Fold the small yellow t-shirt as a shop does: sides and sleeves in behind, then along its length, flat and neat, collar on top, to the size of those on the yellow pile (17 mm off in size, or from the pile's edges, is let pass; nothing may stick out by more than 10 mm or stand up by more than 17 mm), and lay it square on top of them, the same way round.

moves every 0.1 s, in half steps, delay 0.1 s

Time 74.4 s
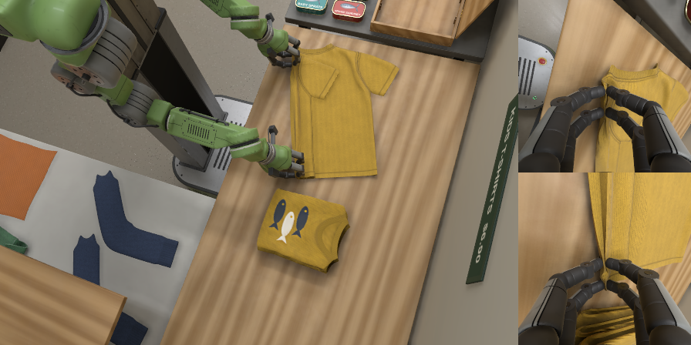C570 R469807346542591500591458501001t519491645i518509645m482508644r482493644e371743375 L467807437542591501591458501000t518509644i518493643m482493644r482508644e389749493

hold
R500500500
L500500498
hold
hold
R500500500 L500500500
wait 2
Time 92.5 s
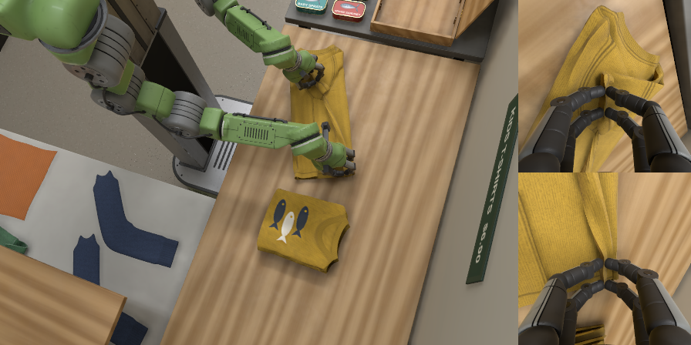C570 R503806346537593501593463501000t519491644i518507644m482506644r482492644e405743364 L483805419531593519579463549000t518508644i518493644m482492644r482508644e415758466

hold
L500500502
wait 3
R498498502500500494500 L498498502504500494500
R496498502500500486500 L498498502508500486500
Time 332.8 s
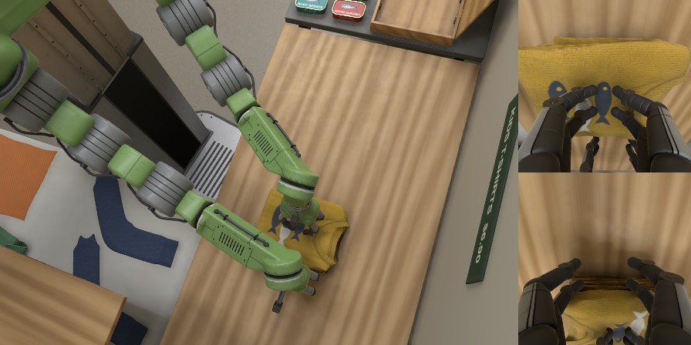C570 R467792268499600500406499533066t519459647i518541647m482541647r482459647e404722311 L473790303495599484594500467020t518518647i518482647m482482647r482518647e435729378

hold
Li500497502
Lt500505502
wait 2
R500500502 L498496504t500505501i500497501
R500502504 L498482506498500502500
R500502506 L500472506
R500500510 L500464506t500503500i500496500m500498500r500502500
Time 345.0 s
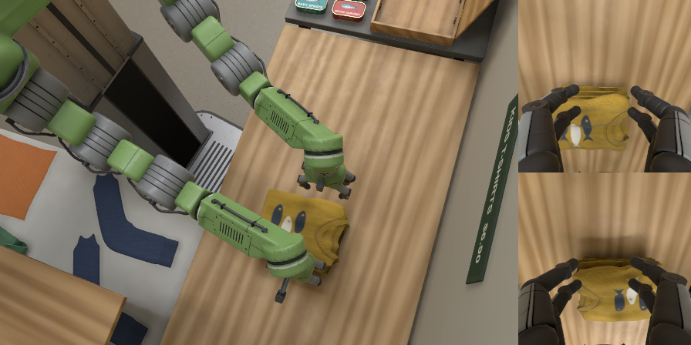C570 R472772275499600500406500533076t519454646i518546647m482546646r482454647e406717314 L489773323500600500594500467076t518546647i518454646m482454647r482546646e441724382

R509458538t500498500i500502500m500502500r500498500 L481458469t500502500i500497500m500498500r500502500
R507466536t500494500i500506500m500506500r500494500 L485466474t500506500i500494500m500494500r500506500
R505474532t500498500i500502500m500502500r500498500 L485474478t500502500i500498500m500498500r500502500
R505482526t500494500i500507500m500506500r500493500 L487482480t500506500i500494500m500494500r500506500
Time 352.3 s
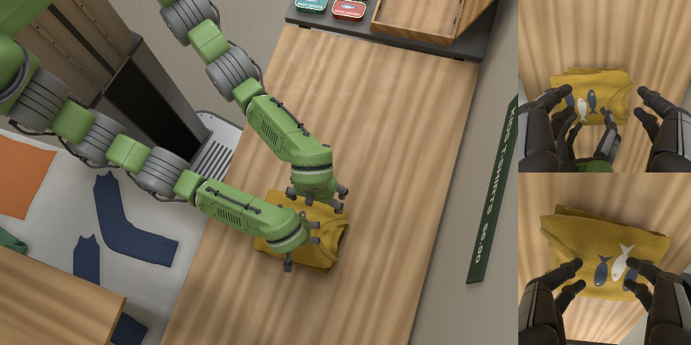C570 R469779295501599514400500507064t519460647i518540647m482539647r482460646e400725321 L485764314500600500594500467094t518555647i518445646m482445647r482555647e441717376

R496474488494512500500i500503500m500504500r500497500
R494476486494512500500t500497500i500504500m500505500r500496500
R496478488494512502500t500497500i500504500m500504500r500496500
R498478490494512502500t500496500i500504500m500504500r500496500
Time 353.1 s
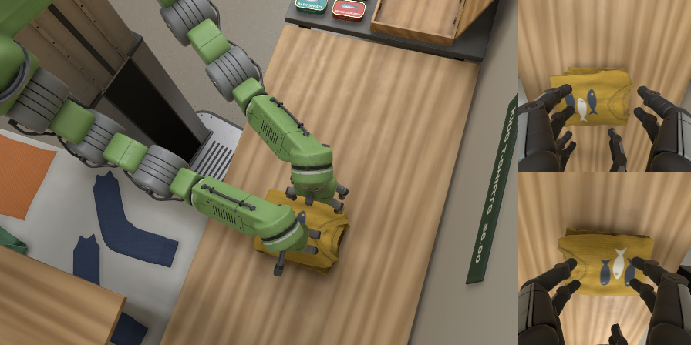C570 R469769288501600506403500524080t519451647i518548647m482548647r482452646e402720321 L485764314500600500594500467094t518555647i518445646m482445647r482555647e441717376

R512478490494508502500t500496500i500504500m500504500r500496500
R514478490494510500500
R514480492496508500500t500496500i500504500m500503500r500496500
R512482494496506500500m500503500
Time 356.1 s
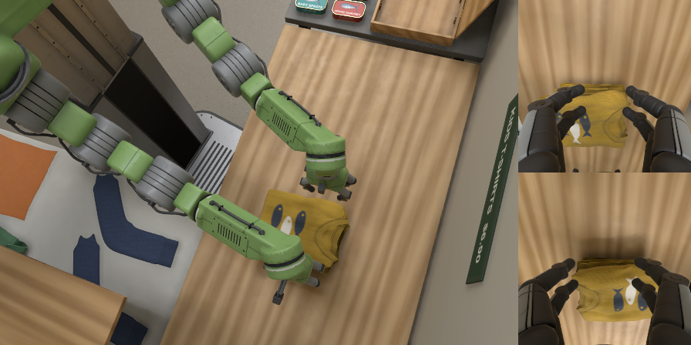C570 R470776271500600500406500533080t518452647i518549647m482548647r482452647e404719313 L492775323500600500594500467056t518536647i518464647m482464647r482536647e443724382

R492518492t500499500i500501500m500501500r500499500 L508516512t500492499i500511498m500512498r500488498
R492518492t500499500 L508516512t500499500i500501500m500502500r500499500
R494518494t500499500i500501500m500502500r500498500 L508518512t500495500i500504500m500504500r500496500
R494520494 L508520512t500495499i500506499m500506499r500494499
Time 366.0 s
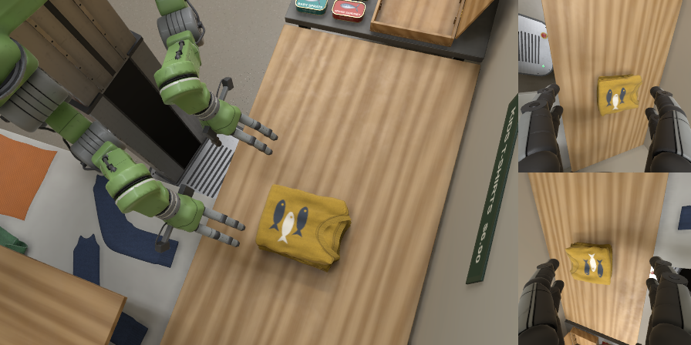C570 R426739293532594488411534531126t519426647i518574647m482574647r482426647e359727340 L444740344532594489589466469126t518574647i518426647m482426647r482574647e406724412

R498500502
hold
hold
hold
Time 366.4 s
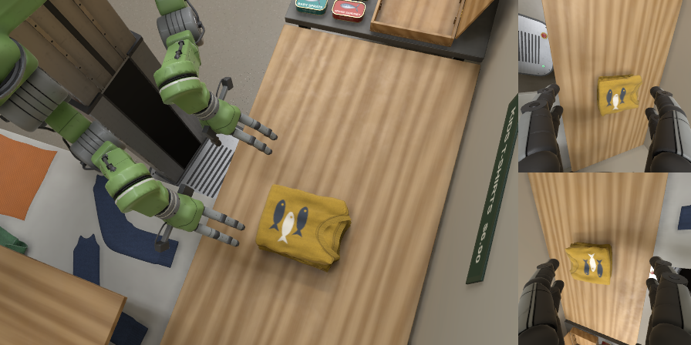C570 R426740293532594488411534531126t519426647i518574647m482574647r482426647e359727340 L444740344532594489589466469126t518574647i518426647m482426647r482574647e406724412

hold
hold
hold
hold
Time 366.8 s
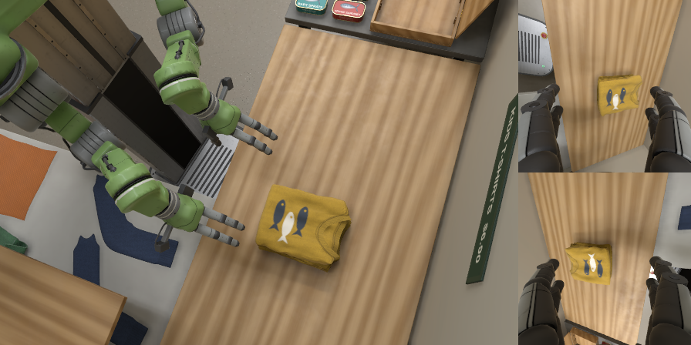C570 R426740293532594488411534531126t519426647i518574647m482574647r482426647e359727340 L444740344532594489589466469126t518574647i518426647m482426647r482574647e406724412

hold
hold
hold
hold
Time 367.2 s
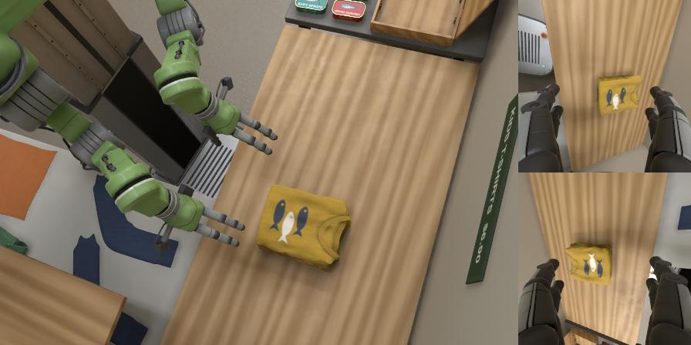C570 R426740293532594488411534531126t519426647i518574647m482574647r482426647e359727340 L444740344532594489589466469126t518574647i518426647m482426647r482574647e406724412

done
